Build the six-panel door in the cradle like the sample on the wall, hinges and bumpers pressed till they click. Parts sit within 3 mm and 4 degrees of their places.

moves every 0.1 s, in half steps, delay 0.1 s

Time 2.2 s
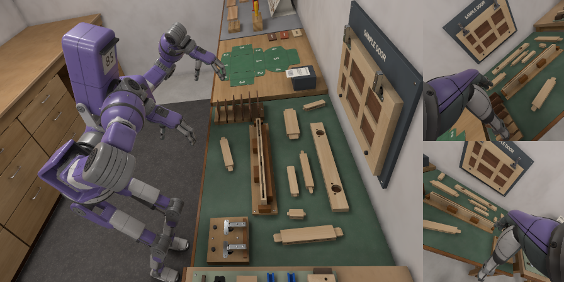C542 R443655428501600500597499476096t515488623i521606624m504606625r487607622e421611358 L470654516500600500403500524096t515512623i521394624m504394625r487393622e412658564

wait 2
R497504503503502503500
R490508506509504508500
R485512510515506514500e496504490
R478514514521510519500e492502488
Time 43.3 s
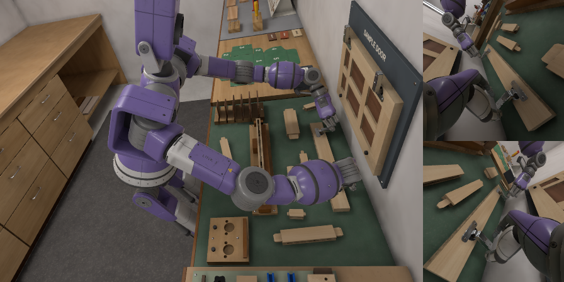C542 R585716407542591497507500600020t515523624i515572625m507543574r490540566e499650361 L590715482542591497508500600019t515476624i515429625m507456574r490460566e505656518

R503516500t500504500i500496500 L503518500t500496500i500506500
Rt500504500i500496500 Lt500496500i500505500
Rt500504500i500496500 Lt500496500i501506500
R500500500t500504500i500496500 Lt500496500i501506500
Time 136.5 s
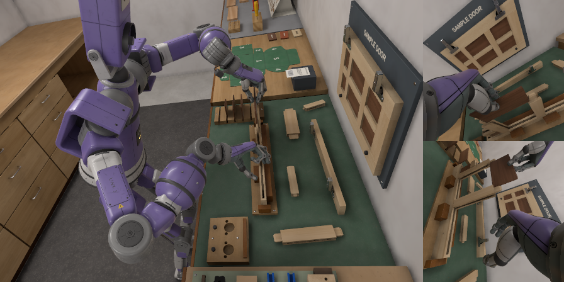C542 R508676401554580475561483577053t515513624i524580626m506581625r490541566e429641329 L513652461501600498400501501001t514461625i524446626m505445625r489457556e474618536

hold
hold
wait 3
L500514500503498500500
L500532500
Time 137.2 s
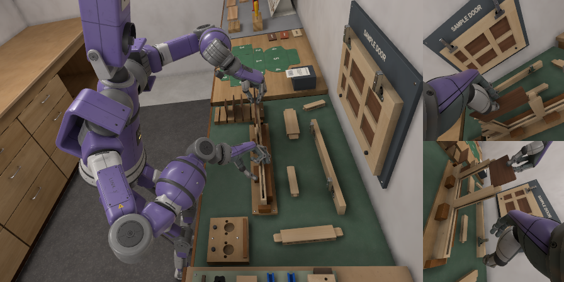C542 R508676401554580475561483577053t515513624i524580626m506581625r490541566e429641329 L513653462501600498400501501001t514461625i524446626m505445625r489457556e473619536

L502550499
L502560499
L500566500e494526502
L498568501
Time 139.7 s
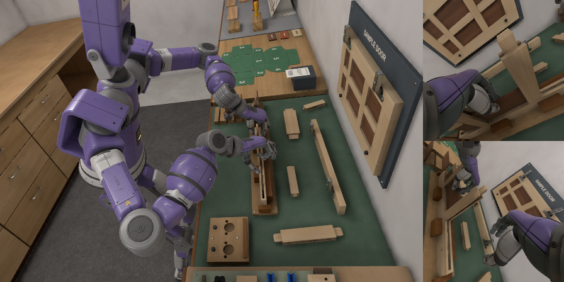C542 R513673405534593488575481564053t515513624i524580626m506581625r490541566e436642333 L513693461501600500400501500011t514466625i524441626m505440625r489457556e470638535

R511494506512510511500e515494505 L503432497501502507500m501495500r501501505
R507498505509506508500 L506410500500504516500r501501505
R504498502 L508392506501506523500r500501505e515434503
L509388519502506524500r500501504e510430505
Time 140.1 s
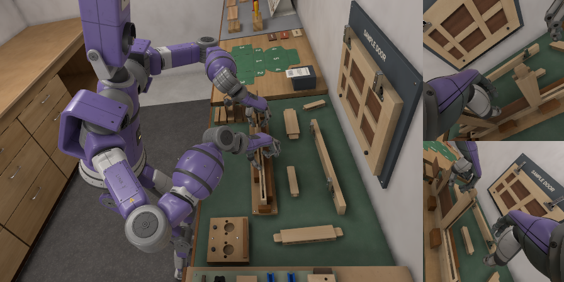C542 R514672406527596494579481558053t515513624i524580626m506581625r490541566e439641334 L513678461493600500400493502022t515471625i524434625m506435625r490459563e472632536

R500500500 L506386540500506524500e496436520
L501398562497502521500e480448535
L497422579496500520500i500501500
L494448582497500518500
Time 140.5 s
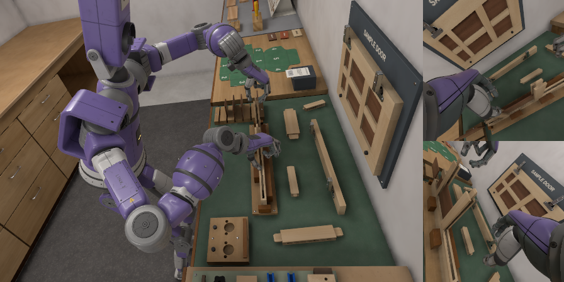C542 R514672407528596494579481558053t515513624i524580626m506581625r490541566e439641334 L513655472477597499403477505022t515472625i524434625m506435625r490460566e471618540

L494472569499500514500
L495490546501502510500
L497498521
L500500506500500503500
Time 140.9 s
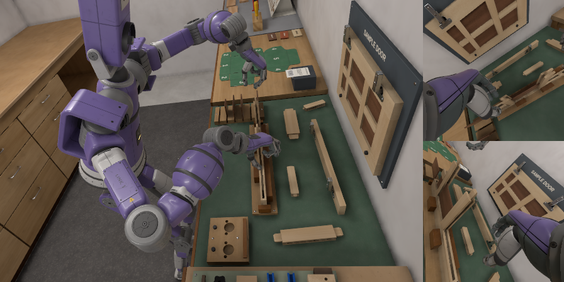C542 R514672407528596494579481558053t515513624i524580626m506581625r490541566e439641334 L512649485468595499405468506022t515472625i524435625m506435625r490460566e464616548

hold
L500502500
hold
hold
B501498500
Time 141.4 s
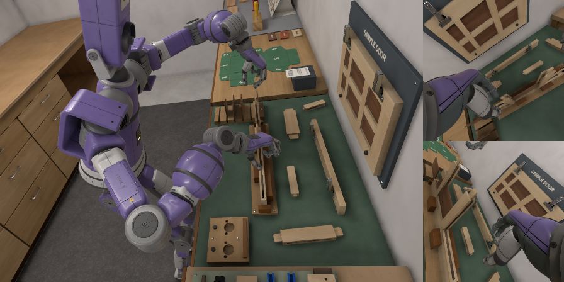C542 R514672407528596494579481558053t515513624i524580626m506581625r490541566e439641334 L511649485467594498406467506022t515472625i524435625m506435625r490460566e464616548

B502493500
B504486500
B506479500
B508474501
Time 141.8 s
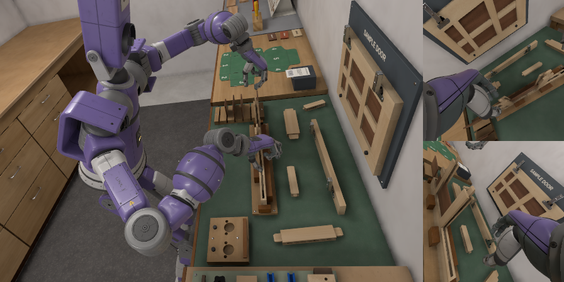C542 R515672401528596494579481558053t515513624i524580626m506581625r490541566e440641329 L513649480467594498406467506022t515472625i524435625m506435625r490460566e465616543

B509470501
B509467500
B509467500
B509469501
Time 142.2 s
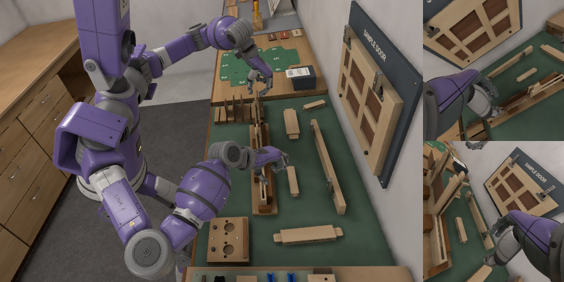C542 R518672389528596494579481559053t515513624i524580626m506581625r490541566e442641318 L515649467467594498406467506022t515472625i524435625m506435625r490460566e467616532

B508473501
B507477500
B505484500
B503490500
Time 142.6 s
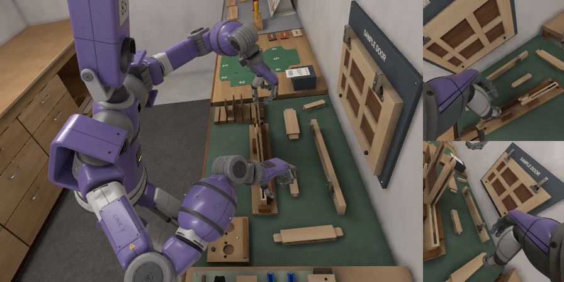C542 R521672376528596494579481559053t515513624i524580626m506581625r490541566e445641304 L518649455467594499406467506022t515472625i524435625m506435625r490460566e470616518

hold
hold
hold
hold
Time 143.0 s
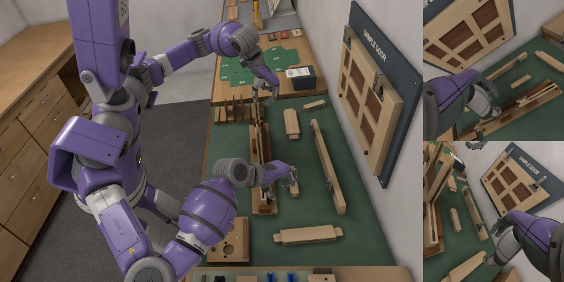C542 R521672376528596494579481559053t515513624i524580626m506581625r490541566e445641303 L518649455467594498406467506022t515472625i524435625m506435625r490460566e470616518

hold
hold
hold
R505506509505504503500t500501500m500499500
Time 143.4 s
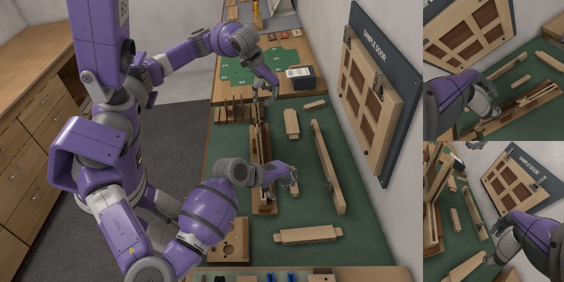C542 R521672376528596494579481559053t515513624i524580626m506581625r490541566e445641303 L518649454467594498406467506022t515472625i524435625m506435625r490460566e470616518

R511516519511512506500
R519530534516520513500
R526540549522524516500
R532550562527530519500
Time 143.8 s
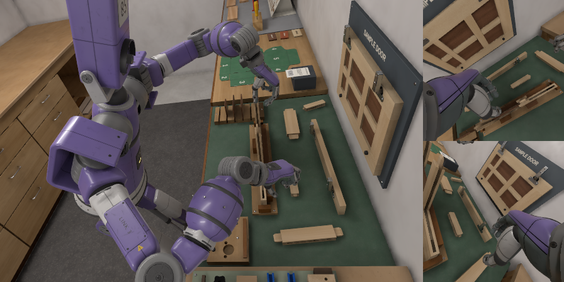C542 R524678383519598503587482546051t515513624i524580626m506580625r490541566e451647310 L518649454467594498406467506022t515472625i524435625m506435625r490460566e470616517

R538560568530534519500
R539566570531534518500
R537572571533534519500
R534574563531534518500
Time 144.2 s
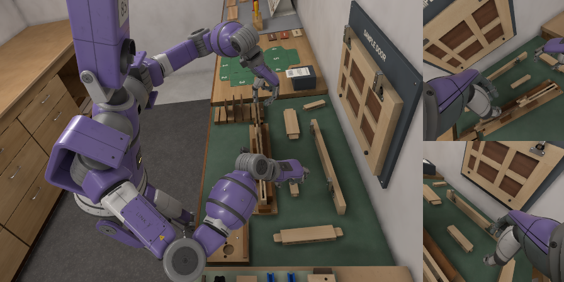C542 R532692399507597522598489519051t515513624i524580626m506580625r490541566e457659326 L518649454467594499406467506022t515472625i524435625m506435625r490460566e470616517

R530580559531536518500e503548568
R522578544527530513500
R516576531521522509500
R507560515511514504500
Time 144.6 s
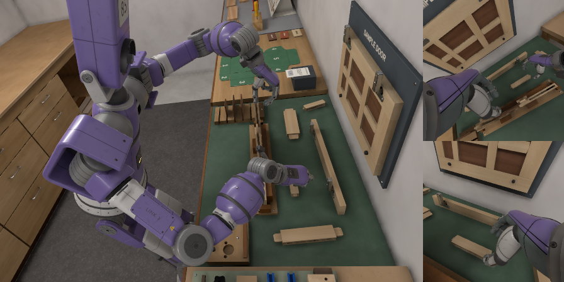C542 R537707409502592539600499497051t515513624i524580626m506580625r490541566e457667336 L518649454467594498406467506022t515472625i524435625m506435625r490460566e470616517

R503540503
R500520500
R500506500500500500500
hold
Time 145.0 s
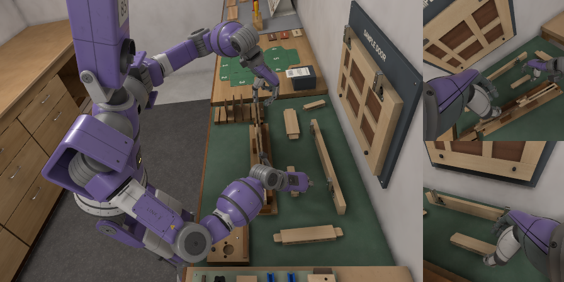C542 R537714411503591542600500493051t515513624i524580626m506580625r490541566e455671341 L518649454467594498406467506022t515472625i524435625m506435625r490460566e470616517

hold
hold
R500510500t500505500i500495500m500495500
R500522503
R501534507500498500500t500505500i500495500m500495500
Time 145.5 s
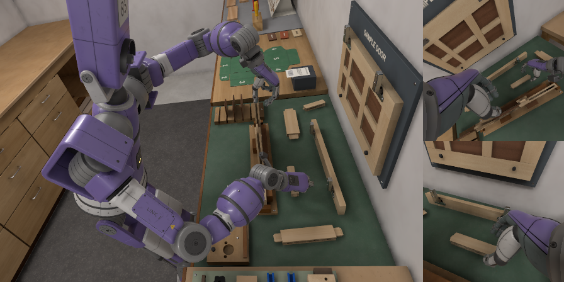C542 R537715411503591542600500493050t515514624i524579626m506579625r490541566e455671341 L518649454467594498406467506022t515472625i524435625m506435625r490460566e470616517

R502538509502498499500t500504500i500494500m500495500
R501532510t500504500i500494500m500495500
R499522508t500504500i500494500m500495500
R500512503t499504500i500494500m500495500
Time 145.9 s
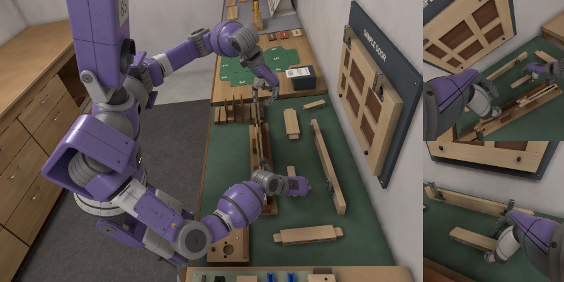C542 R538723413503590543600500494035t516521624i524570626m506571625r490541566e454673345 L518649454467594498406467506022t515472625i524435625m506435625r490460566e470616517

Rt499504500i500494500m500495500
Rt500504500i500494500m500495500
Rt500505500i500493500m500495500
Rt500500499i499499499m500495500
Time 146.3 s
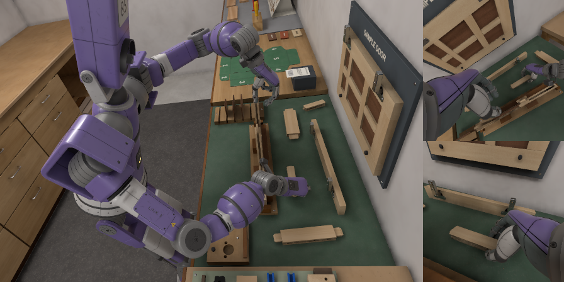C542 R538723413503590543600499494026t515524625i524565626m506565625r490541566e454673345 L518649454467594498406467506022t515472625i524435625m506435625r490460566e470616517

Rm500495500
Rt501508498i499494498m500498499
Rt502519496i499489498m500495498r500500498
Rt502527493i498485496m499491496r500500497
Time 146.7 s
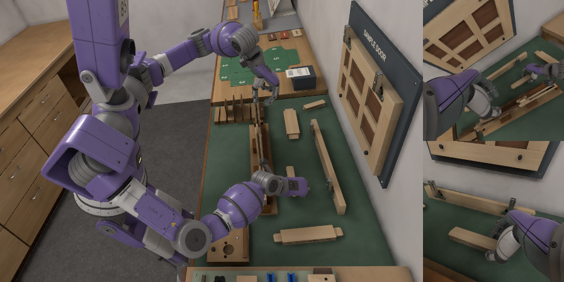C542 R538723413504590543600499494025t515523624i524563625m506563625r490541566e454673345 L518649454467594498406467506022t515472625i524435625m506435625r490460566e470616517

R498502501t502528491i497484495m499489495
R498500501i497483494r500500497 Lt500502499i500498500m500498500
R500486500t503526492r500500497 L507492502498498501500t500508499i500492500m500492500
R500464500t503522494i498484495m500491497e509488487 L512484505495498504500t500510500i500490500m500490500
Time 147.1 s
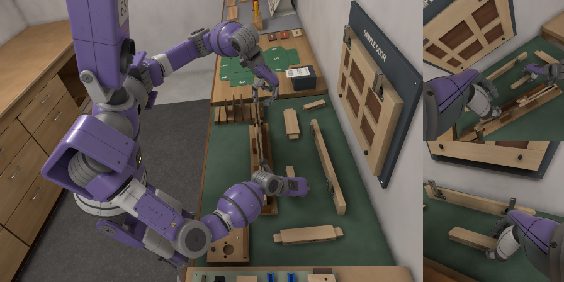C542 R538723413503590543600499494021t514527624i524563626m506562625r490541562e454673345 L518649454467594498406467506023t515472625i524435625m506434625r490460566e470616517

R505436503497498497500t503518495i498487496m500493497r500501497e517480483 L519474507492496507500
R510418505493498492500e521478487 L528468508492494509500
R519402516489496481500t503519495r500501497e524476498 L538460510491494511500
R528390526484492469500 L545452512491492511500
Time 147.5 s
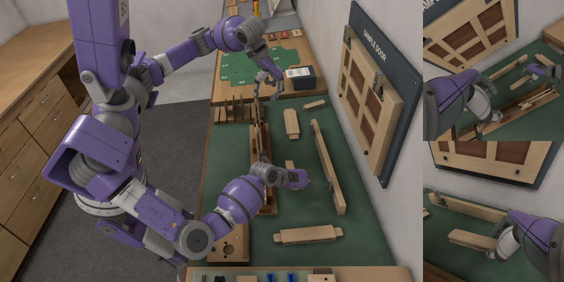C542 R539711413505591541600497494022t514526624i524563626m506562625r490541559e457670342 L522644455463593493407463505042t515481625i524425625m506425625r490460566e472614516

R526386536483492462500t503520494i498486495r500501498 L553448512491490511500
R517390544485492458500t503523493i498485495m499492497 L558454508492492509500
R505394549491492453500t504526492i498484494m499491496r500501499 L557476501495494507500
R495400552494492450500t504527491i497483494e507500518 L547500496498496501500
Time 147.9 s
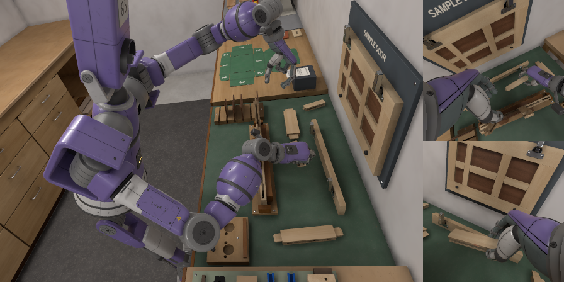C542 R544687420529591531595469502022t514526624i524563626m506562625r490542556e462666345 L533634457456588484411455502042t515482625i524425625m506424625r490460566e478609508

R483404557497492447500i497483494m500490496e500506518 L520520493
R472412556500490448500e493514519 L495530491499498498500
R461422552502488448500e485520516 L488528495
R457430548502488448500e482522513 L489518496
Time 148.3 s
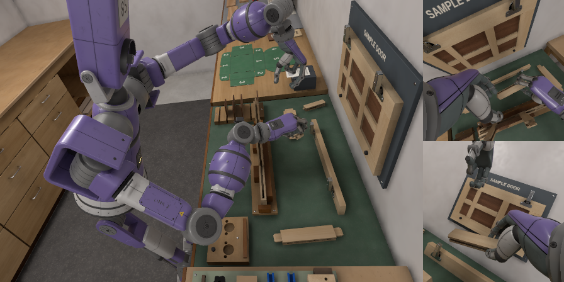C542 R542665432559574531576436509021t514526624i524563626m506562625r490543556e462667349 L538637456455588482411454501043t515482625i524425625m506424625r490460566e480610505

R455438539501486452500 L495510497
R457448529502484459500
R469462519501488470500
R479478513501492480500
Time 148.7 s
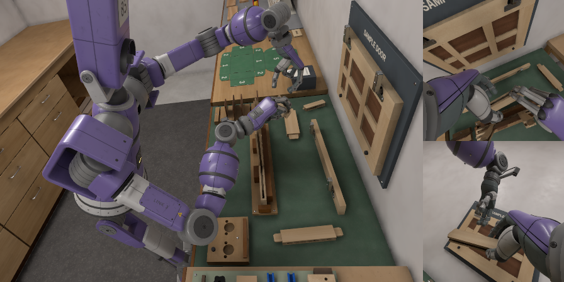C542 R533650441578549539547413514021t514526624i524563626m507562625r490543556e459671351 L537639455455588482411455501043t515482625i524425625m506424625r490460566e479612506

R490490506
R497498500500498497500
R502500499
Rt505526492
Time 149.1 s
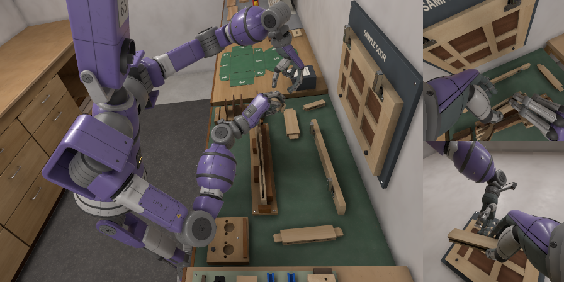C542 R530647443581541542539409515021t514526624i524563626m507562625r490543556e457672350 L537639455455588482411455501043t515482625i524425625m506424625r490460566e479612506

hold
hold
L496510498498502501500t500493500i500505500m500505500
L490522498497504503500
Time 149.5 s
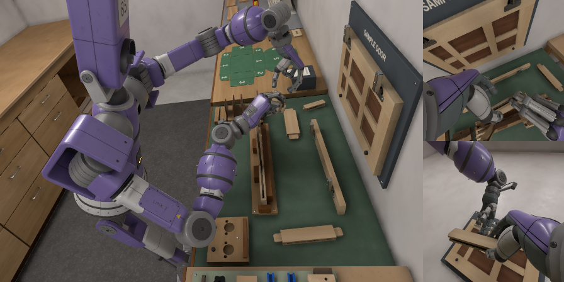C542 R530647443581541542539409515021t515526624i524563626m507562625r490543556e457672350 L537639455455588482411455501043t515482625i524425625m506424625r490460566e479612506

L486532496495504504500t500493500m500505500
L485538495494504502500t500494500i500504500m500505500
L486532493496504501500t500495500i500504500m500505500
L488522495t500495500i500504500m500505500
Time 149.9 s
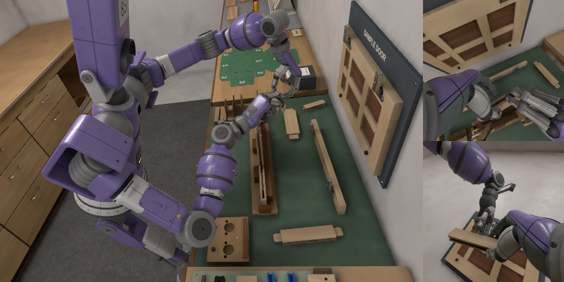C542 R530647443581542542539409515021t515526624i524563626m507562625r490543556e457672350 L534645454453586480412453505029t515474625i524430625m506430625r490460566e478616509

Ri497482493m499491496 L493512498t500495500i500504500m500505500
Lt500495500i500504500m500505500
Lt500495500i500505500m500505500
Lt500499499i499505500m500500499
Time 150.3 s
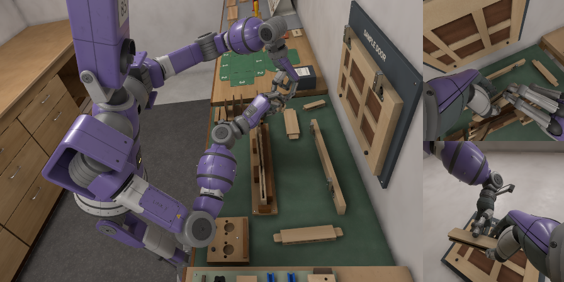C542 R530647443581542542539409515021t515526624i524562626m506562625r490543556e457672350 L532648454453586480412453506018t515469625i524435625m506436626r490460566e477617510

Lt501490497i499503499m500504498
Lt502481493i498507497m499508496r500500497
R500500500 Lt503474490i498510496m499512495
Li498511496r500500497
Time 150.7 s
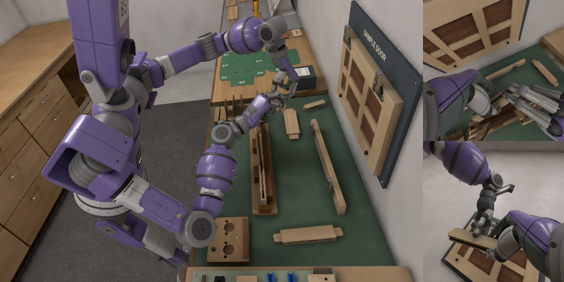C542 R530647443581542542539409515021t515526624i524562626m506562625r490543556e457672350 L532648454453586480412453506016t515467624i524436625m507437625r490460565e477617510

Lr500500497
Lt502477491
Rt503520494i498486495m500494497 Lr500500497
Rt501507499i499495499m500498500
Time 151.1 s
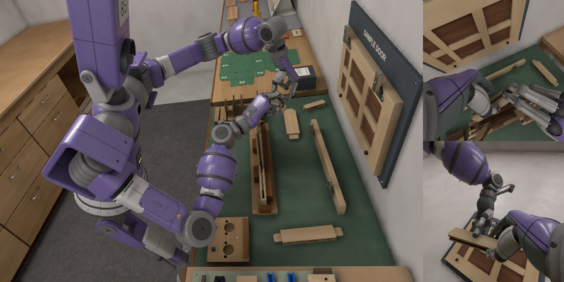C542 R530647443581542542539409515021t515526624i524562626m506562625r490543556e457672350 L532648454453586480412453506015t515466624i523437625m506437625r490460561e477617510

Rt500499500i500501500m500501500 Lr500499497
Rt500499500i500501500m500501500
Rt500499500i500502500m500502500
R499500498t500498500i500502500m500502500 Lr500499498
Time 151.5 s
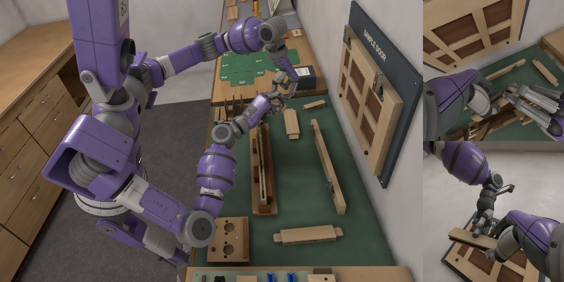C542 R530647443581542542539409515026t515524625i524565626m506564625r490543556e457672350 L532649454453586480412453506015t515466624i523437625m506437625r490459557e477617510

R496498498t500495499i500506499m500506499r500499502
R486492493t500494500i500509499m500508500r500499505
R475486487t500497500i500507499r500497506
R462480477t500501500i500503500r500498506e496496474
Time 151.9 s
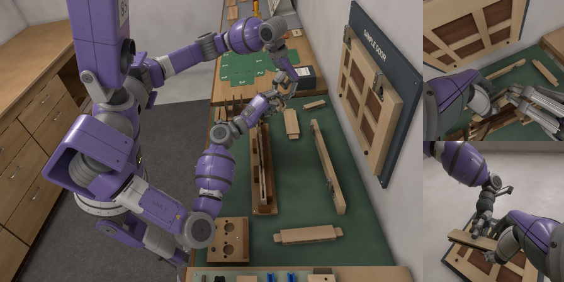C542 R528645442581542542539409515037t515519624i524572625m506571625r490542559e457672350 L532649454453586480412453506015t515466624i523437625m506437625r490458556e477617510

R454474468497502503500t500502500r500499505e500490466
R457466447486506512500e512470455 L490500504503500500500
R463466424476510524500r500500502e523450441 L475500508506502500500
R476482405474506531500e516438423 L459502514508504501500
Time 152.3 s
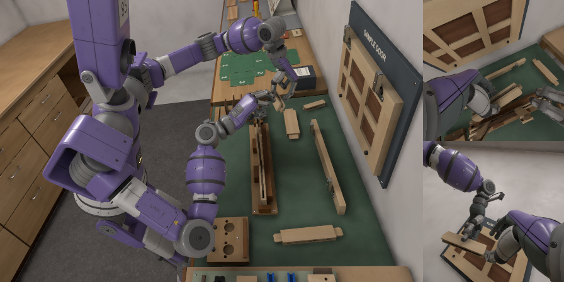C542 R519639432579549537545413520038t515520624i524573626m506573625r490540565e457669342 L531648455453586481412453505015t515466624i523437625m506437625r490458556e476617510

R487498393479502534500r500500501e497432402 L445506519511506501500
R501512388486498536500 L432512522514510501500
R511522393490496538500 L427518523518514503500e469496532
R518526405494496536500 L446532517518512503500e482500519
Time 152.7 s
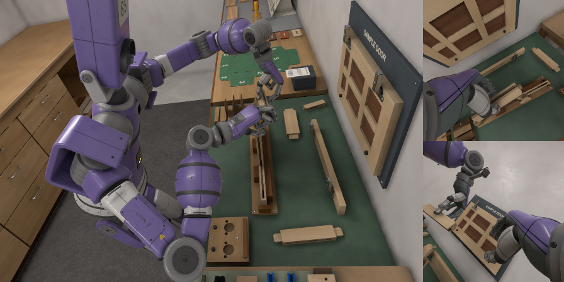C542 R517641408564572528565431531038t515520624i524573626m506573625r490540566e457655322 L518651459452587493412452506015t515466624i523437625m506437625r490458556e471617517

R520524419499498533500 L474540509515508503500e495506504
R518518442498502525500 L497536503510506502500
R513510460499502517500 L508524501
R506506482499502508500 L508514501
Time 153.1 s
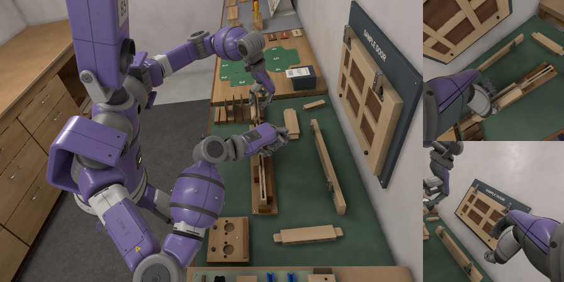C542 R520646393547584526578447533038t515520624i524573626m506573625r490540566e449644307 L513658461451587504413450507015t515466624i523437625m506437625r490458556e469618519

hold
R500500500
hold
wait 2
L503502500496500501500
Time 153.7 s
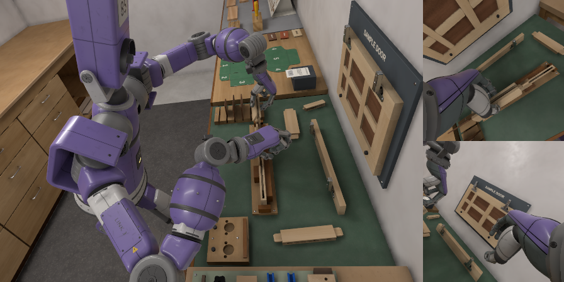C542 R520647391545585526579448532038t515520624i524573626m506573625r490540566e448642306 L514659461451587504413450507015t515466624i523437625m506437625r490458556e469619518

L503506500
L500510500
L500510500
L500510500
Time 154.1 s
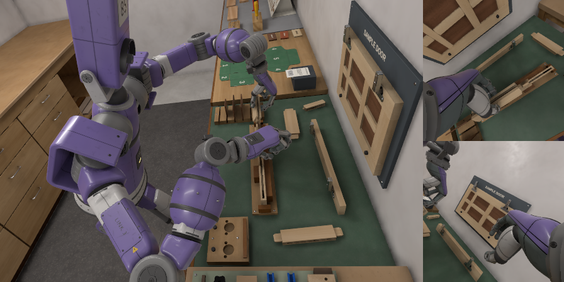C542 R520647391545585526579448532038t515520624i524573626m506573625r490540566e448642306 L514660461450587502414450508015t515466624i523437625m506437625r490458556e469620519

L500512500
L500512500
L500512500
L500512500
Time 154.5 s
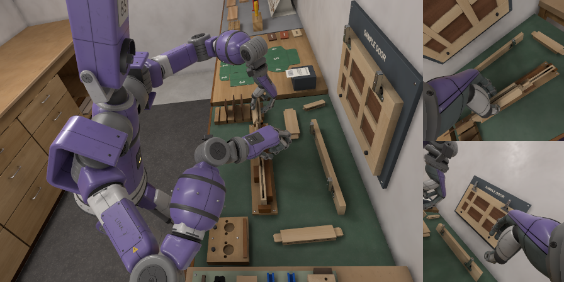C542 R520647391545585526579448532038t515520624i524573626m506573625r490540566e448642306 L514663461450587502414450508015t515466624i523437625m506437625r490458556e468621519

L500512500t501477491r500499500
L500510500
L500510500
L500510500
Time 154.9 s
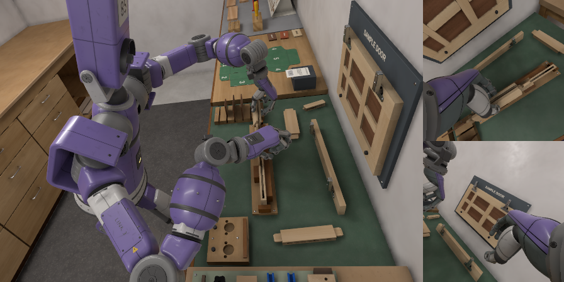C542 R520647391545585526579448532038t515520624i524573626m506573625r490540566e448642306 L514665461450587502414450508015t514466624i523437625m506437625r490457556e468622519

L500510500
L500510500
L500506500499502493500
L497500500497502479500
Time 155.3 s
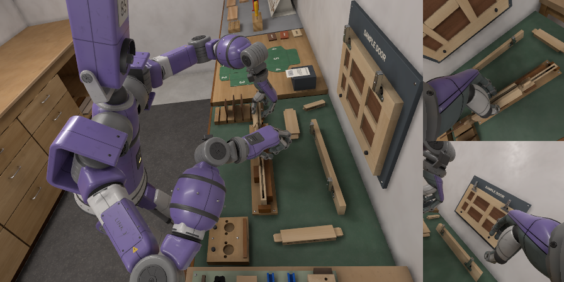C542 R520647391545585526579448532038t515520624i524573626m506573625r490540566e448642306 L514668461451587502413451508015t514466624i523437625m506437625r490457556e467623520

L493500501497500469500
L491500502497498466500
L493502501497500466500
L493504501498500464500
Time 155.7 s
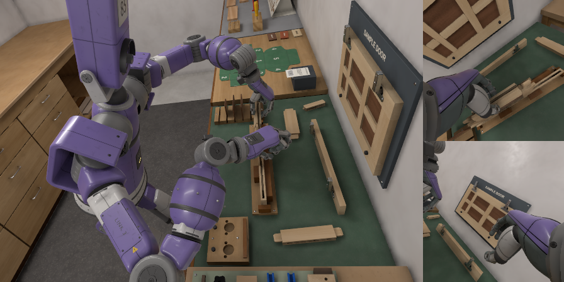C542 R520647391545585526579448532038t515520624i524573626m506573625r490540566e448642306 L514668461468595501406468509015t514466624i523437625m506437625r490457556e462623524

L490506501498500464500
L490508501497500466500
L493506501496500474500
hold
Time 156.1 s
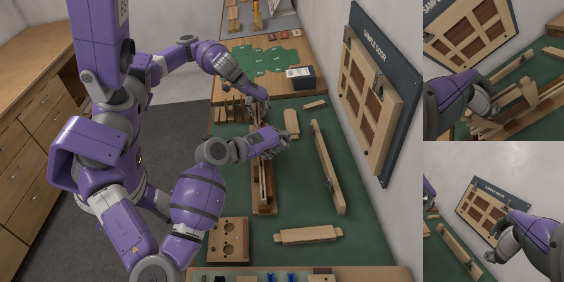C542 R520647391545585526579448532038t515520624i524573626m506573625r490540566e448642306 L513669461494600499401494509015t514466624i523437625m506437625r490457556e453624530

L499500498500500497500
hold
hold
hold
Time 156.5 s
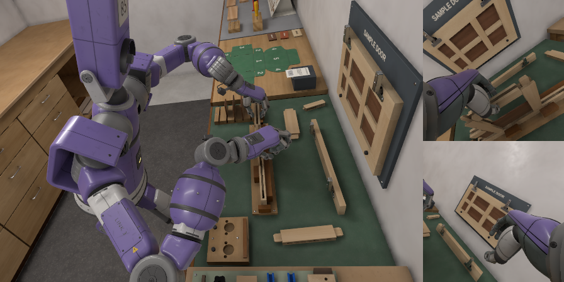C542 R520647391545585526579448532038t515520624i524573626m506573625r490540566e448642306 L513669461500600499400500509015t514466624i523437625m506437625r490457556e451624531

L500516500
L500534500500498500500
L500550500
L500560500500498500500e500516497
